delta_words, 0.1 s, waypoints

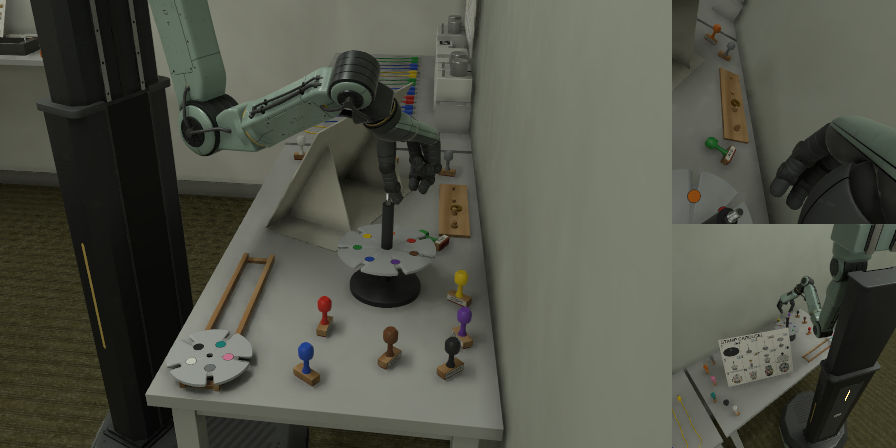R 128 504 1071, 11 99 -4, 71 -5 70, 38, tips 20 28 149, 31 85 150, 8 85 150, -13 48 80. Base. Camera 728, 0 47 88, 100 0 0

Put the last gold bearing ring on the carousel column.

R down 3 open 1t500499500i500500500m500500500r500500500 B500500501
